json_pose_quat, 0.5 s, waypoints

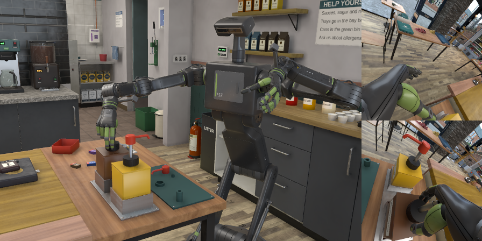R 659 -202 185, 1 0 -100, 76 65 1, 63, tips 15 8 125, 24 86 126, 6 86 125, -10 40 66, -22 39 60. L 458 311 413, 73 -51 -45, -47 -86 21, 96, tips 15 12 123, 21 -106 124, 4 -106 125, -13 -107 122, -28 -104 102. Base. Camera 1510 837 613, -76 -61 -24, -63 78 2
{"right": {"position": [0.659, -0.202, 0.185], "rotation": [0.004, 0.417, 0.909, 0.005], "gripper": 0.063, "thumb": [0.015, 0.008, 0.125], "index": [0.024, 0.086, 0.126], "middle": [0.006, 0.086, 0.125], "ring": [-0.010, 0.040, 0.066], "little": [-0.022, 0.039, 0.060]}, "left": {"position": [0.458, 0.311, 0.413], "rotation": [0.215, 0.836, -0.161, 0.479], "gripper": 0.096, "thumb": [0.015, 0.012, 0.123], "index": [0.021, -0.106, 0.124], "middle": [0.004, -0.106, 0.125], "ring": [-0.013, -0.107, 0.122], "little": [-0.028, -0.104, 0.102]}, "base": [0.000, 0.000, 0.000]}

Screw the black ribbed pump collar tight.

{"right": {"position": [0.660, -0.201, 0.183], "rotation": [0.003, 0.145, 0.989, 0.004], "gripper": 0.053, "thumb": [0.015, 0.012, 0.125], "index": [0.024, 0.081, 0.126], "middle": [0.006, 0.080, 0.125], "ring": [-0.010, 0.041, 0.065], "little": [-0.021, 0.039, 0.060]}, "left": {"position": [0.458, 0.312, 0.413], "rotation": [0.215, 0.835, -0.161, 0.480]}}
